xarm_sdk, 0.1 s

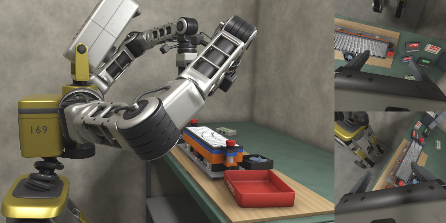R 346 -239 1094, -15 65 -74, 68 61 40, 110. L 396 81 1099, 0 0 -100, 0 100 0, 110. Base. Camera 89 -1013 1195, 21 96 -16, 98 -21 1
right.set_servo_cartesian([345.6, -239.4, 1093.6, 151.9, -32.5, 148.0])
right.set_gripper_position(850)
left.set_servo_cartesian([395.7, 80.8, 1099.0, -180.0, 0.0, -179.9])
left.set_gripper_position(850)
base.move(0.0, 0.0, 0.0)

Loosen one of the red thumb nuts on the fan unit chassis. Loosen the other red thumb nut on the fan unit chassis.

right.set_servo_cartesian([372.3, -227.3, 1073.8, 165.2, -29.5, 133.1])
left.set_servo_cartesian([395.5, 80.7, 1099.3, -180.0, 0.0, -180.0])
base.move(-0.1, 0.0, 0.0)
